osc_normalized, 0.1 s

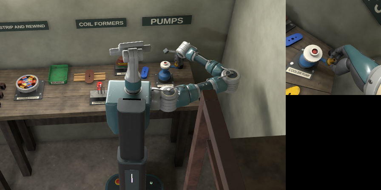R 543 -255 135, 0 -1 -100, 100 2 0, 6, tips 11 36 122, 26 64 126, 6 49 119, -10 42 56, -22 42 51. Base. Camera -1061 -74 1545, 69 1 -73, 3 -100 1

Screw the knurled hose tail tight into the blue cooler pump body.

[0.000, 0.000, 0.000, 0.000, 0.000, 0.000, 0.99, -0.062, -0.090, 0.025, 0.016, 0.062, 0.014, -0.001, 0.039, 0.018, 0.009, -0.008, 0.008, 0.000, 0.000, 0.000, 0.000, 0.000, 0.000]
